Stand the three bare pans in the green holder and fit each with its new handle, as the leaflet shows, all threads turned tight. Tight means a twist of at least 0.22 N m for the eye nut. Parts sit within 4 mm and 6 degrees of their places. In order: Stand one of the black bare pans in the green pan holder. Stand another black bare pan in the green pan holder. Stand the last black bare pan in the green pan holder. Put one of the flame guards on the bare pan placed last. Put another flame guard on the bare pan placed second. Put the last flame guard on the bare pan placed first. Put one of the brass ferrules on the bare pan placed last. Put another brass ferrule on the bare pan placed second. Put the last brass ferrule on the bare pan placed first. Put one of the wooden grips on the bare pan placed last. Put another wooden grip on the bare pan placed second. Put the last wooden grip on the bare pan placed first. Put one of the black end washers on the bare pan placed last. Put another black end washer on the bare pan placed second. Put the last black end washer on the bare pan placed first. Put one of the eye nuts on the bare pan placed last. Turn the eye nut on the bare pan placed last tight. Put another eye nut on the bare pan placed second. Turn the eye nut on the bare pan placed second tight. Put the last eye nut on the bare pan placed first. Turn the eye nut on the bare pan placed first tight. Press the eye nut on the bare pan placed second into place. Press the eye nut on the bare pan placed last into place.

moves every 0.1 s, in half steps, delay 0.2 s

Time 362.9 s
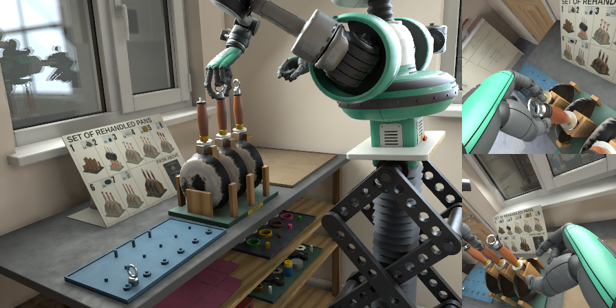C514 R547526619450548427417500556021t514522625i515572626m506543574r490540566l478539559e675504632 L490534570501600502576498564027t515474624i524432626m506432625r490460566l479461560e505471500

L500498500499404498500
L499500498499444498500
L499500498
hold
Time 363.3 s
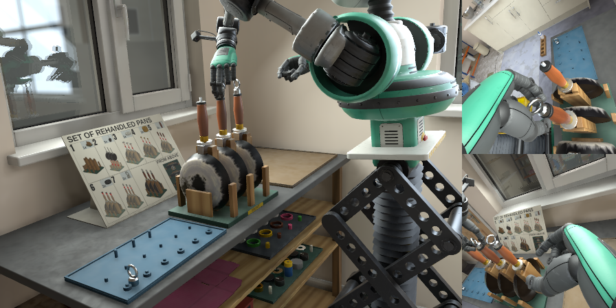C514 R547526619450548427417500556021t514522625i515572626m506543574r490540566l478539559e675504632 L490533571500600502514498599027t515474624i524432626m506432625r490460566l479461560e510471514

hold
L502490499499482498500e506498506
L502482499501462497500t500497500i500503500m500502500e517488515
L500478500501454497500m500501500e538470525
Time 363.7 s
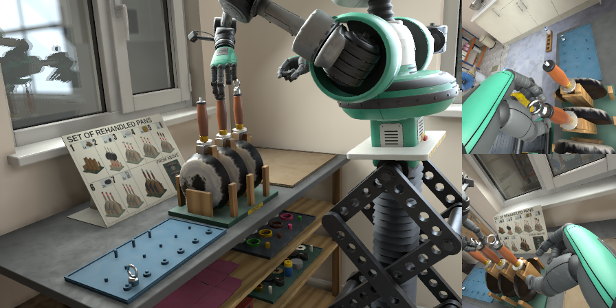C514 R547526619450548427417499556021t514522625i515572626m506543574r490540566l478539559e675504632 L491533570500600501510499600027t515474624i524432626m506432625r490460566l479461560e510472515

L502476499501458497500t501491498i499505499m500504499r500500498l500499498e551460531
L503482501500474500500t500497500i500505500m500504500r500500501l500499500e537474524
L503492501500490500500t500497500i500505500m500504500r500500501e514492510
L500500500i500504500m500503501r500500501l501500501e502500503
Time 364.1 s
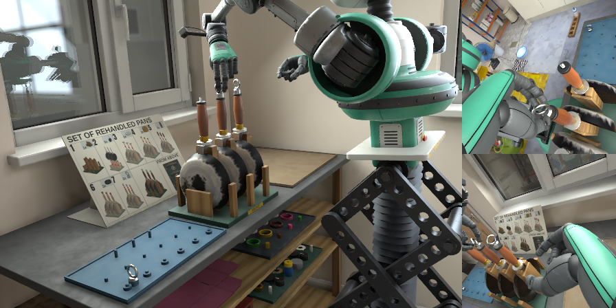C514 R547526619450548427417500556021t514522625i515572626m506543574r490540566l478539559e675505632 L491529570502600502479499598017t516468623i523436625m506435625r490460565l478461559e517467519

Lt500497501i500506500m500504501
Li500505500m500505500
Lt500496500i500505500m500506500
Lt500494500i500506500m500506500
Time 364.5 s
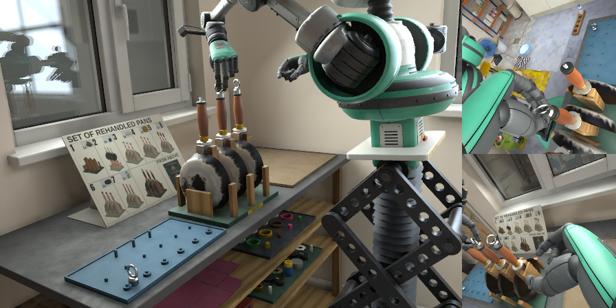C514 R547526619450548427417500556021t514522625i515572626m506543574r490540566l478539559e675504632 L491528570502600502477499597010t515466625i524443626m506440626r490460566l479461560e519466521

Lt500494500m500505500
Lt500495500m500505500
Lt500494498i499504498m500503498
Lt501484493i497509496m500507495r500500497l500500498
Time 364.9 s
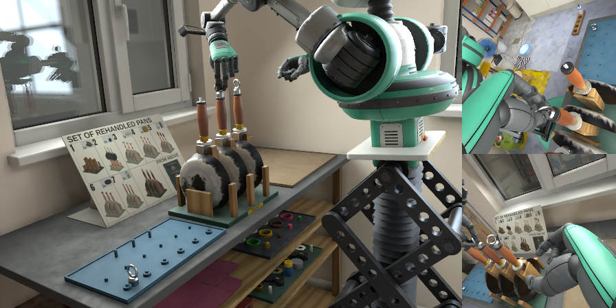C514 R547526619450548427417499556021t514522625i515572626m506543574r490540566l478539559e675504632 L491528570502600502477499597000t516461625i524448626m506446626r490460566l479461560e519466521

Lt503475487i496513494m499512492
Lt503474487i496514494m499513493r500500497l500500497
Lr500500497
Lr500500497l501500498
Lt505478490m497510495r500500497l501499498
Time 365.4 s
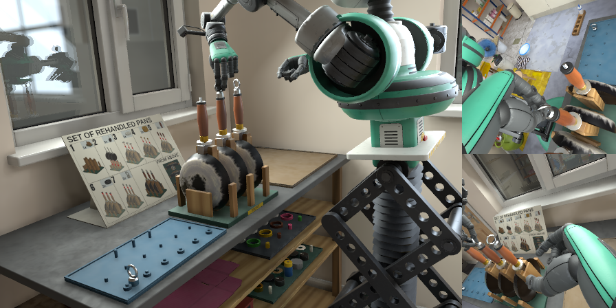C514 R547526619450548427417500556021t514522625i515572626m506543574r490540566l478539559e675504632 L491529570502600501477499597000t515457623i522450625m507448624r490460563l479460557e519466521

Lt504482492i500511495m497508496r500500497l501499498
L500496500l500500498
Li499511496r500499497l500500498
Ll500500498
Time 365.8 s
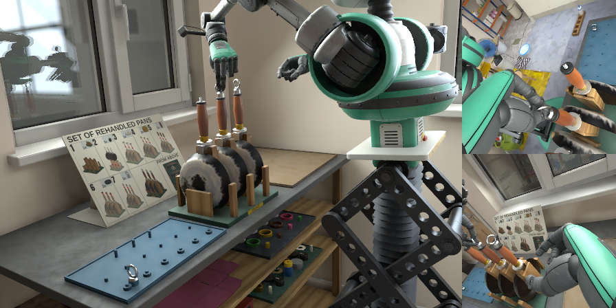C514 R547526619450548427417499556021t514522625i515572626m506543574r490540566l478539559e675504632 L491528570502600501477499597000t514457623i521450625m508448624r490460560l479460555e519466521

Lt502481492l500499498
Li497511495r499499499
L500498500500502500500t502479491m498509495
L500498500501518502500r500499499l500499499e493498490
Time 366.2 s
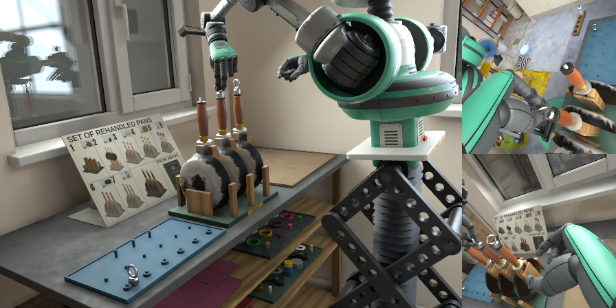C514 R547526619450548427417500556021t514522625i515572626m506543574r490540566l478539559e675504632 L491528570502600501477499597000t515458623i523451625m507448624r490459557l479459552e519466521

L500498500503536501500t502478490r500499499e486500478
L500498500503546501500t502479491e483500473
L499498498503548501500t501480491r500499499
L500498500503548501500t501477489i496512494m500510495
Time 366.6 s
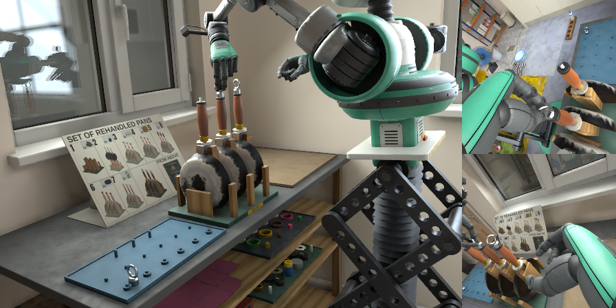C514 R547526619450548427417499556021t514522625i515572626m506543574r490540566l478539559e675504632 L491528570502600501490499599000t515458624i524451625m505449624r490458556l478458551e517466519

L502498499501548502500t501474487i496514493m500510494
L502498499501548502500t501473487i496515493m500511494
L502498499503548501500t504473487
L501498497503548501500m499508496
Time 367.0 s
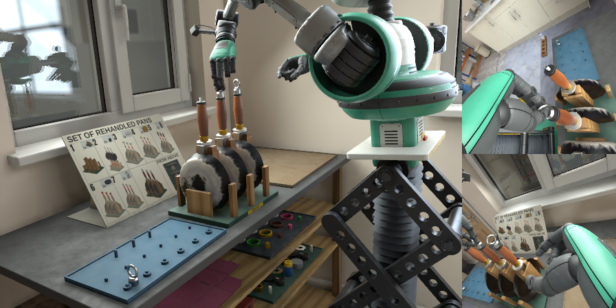C514 R547526619450548427417500556021t514522625i515572626m506543574r490540566l478539559e675504632 L491528570502600501524498597000t515458624i521450625m505450624r490457555l478458551e516464514

L499498498501548502500e505484471
L499498498500548500500
L500498500500548500500t502473486
L500498500501550502500
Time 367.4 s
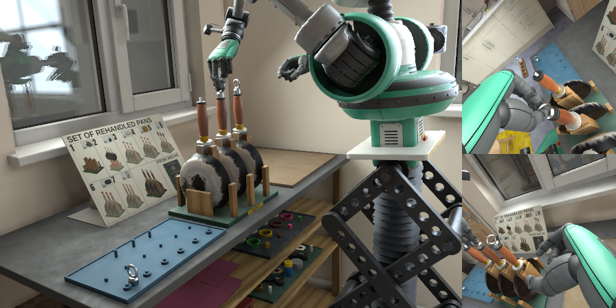C514 R547526619450548427417500556021t514522625i515572626m506543574r490540566l478539559e675504632 L491528570502600502556498583000t516458624i522450625m506451624r490457555l478458551e516461508

L499498498501550502500
L501498497503548501500t499472486e497490459
L501498497503548501500
L499498498501550502500
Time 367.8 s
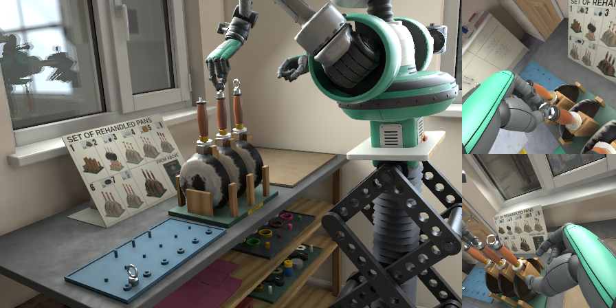C514 R547526619450548427417499556021t514522625i515572626m506543574r490540566l478539559e675505632 L491528570502600501581498558000t518459624i522449626m505452623r490457555l478458551e515459501

L499498498501548502500t497472486m500504498
L500498500501538502500
L500500500500526500500t493471486m500501500
L500500500500518500500
